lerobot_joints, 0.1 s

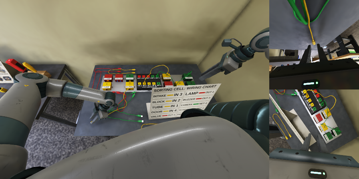R joints 110 113 -99 132 -86 88 -14, 318 -537 1095, 20 14 -97, 55 -84 -1, 28. L joints 74 15 -125 113 -103 102 26, 366 219 839, -10 68 -72, -99 -15 1, 28. Torso joints 813. Base. Head -19 58. Camera 118 -25 1523, 49 -17 -85, -33 -95 0
{"right_j1.pos": 109.9, "right_j2.pos": 113.3, "right_j3.pos": -99.0, "right_j4.pos": 131.5, "right_j5.pos": -86.0, "right_j6.pos": 88.3, "right_j7.pos": -13.9, "right_grip.pos": 22, "left_j1.pos": 74.1, "left_j2.pos": 15.5, "left_j3.pos": -124.7, "left_j4.pos": 113.5, "left_j5.pos": -102.6, "left_j6.pos": 102.0, "left_j7.pos": 26.4, "left_grip.pos": 22, "t1.pos": 813.1, "forward.pos": 0.0, "left.pos": 0.0, "turn_left.pos": 0.0, "pan.pos": -19.0, "tilt.pos": 58.4}

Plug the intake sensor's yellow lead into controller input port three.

{"right_j1.pos": 109.9, "right_j2.pos": 113.3, "right_j3.pos": -99.0, "right_j4.pos": 131.6, "right_j5.pos": -86.0, "right_j6.pos": 88.3, "right_j7.pos": -13.9, "right_grip.pos": 22, "left_j1.pos": 71.7, "left_j2.pos": 12.9, "left_j3.pos": -126.1, "left_j4.pos": 107.9, "left_j5.pos": -101.6, "left_j6.pos": 103.4, "left_j7.pos": 25.7, "left_grip.pos": 22, "t1.pos": 813.2, "forward.pos": -0.1, "left.pos": -0.1, "turn_left.pos": 0.0, "pan.pos": -19.0, "tilt.pos": 58.4}
